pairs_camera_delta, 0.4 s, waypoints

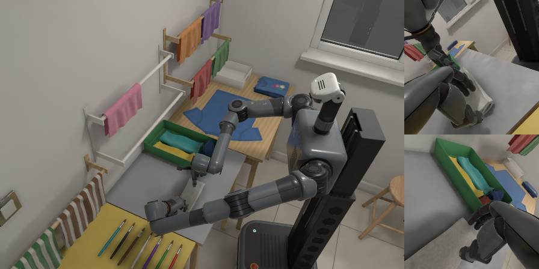R -35 217 1620, -6 81 58, 2 -58 82, 50, tips 17 13 123, 27 79 124, 6 80 124, -16 80 121. L -105 358 1506, 4 63 78, -58 65 -49, 44, tips 17 -16 123, 26 -77 125, 6 -77 125, -15 -77 121. Base. Camera 1346, 7 -73 -68

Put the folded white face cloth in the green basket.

R: position x=-1 y=+8 z=+8 rotation rx=+0.1 ry=-0.1 rz=-0.1 grip=-1 thumb thumb_x=+0 thumb_y=+0 thumb_z=+0 index index_x=+0 index_y=+0 index_z=+0 middle middle_x=+0 middle_y=+0 middle_z=+0 ring ring_x=+0 ring_y=-1 ring_z=+0 | L: position x=-2 y=+20 z=+19 rotation rx=+0.0 ry=-0.2 rz=-0.1 grip=-1 thumb thumb_x=+0 thumb_y=+0 thumb_z=+0 index index_x=+0 index_y=+0 index_z=+0 middle middle_x=+0 middle_y=+0 middle_z=+0 ring ring_x=+0 ring_y=-1 ring_z=+0 | base forward=+0 left=+0 turn_left=+0.0
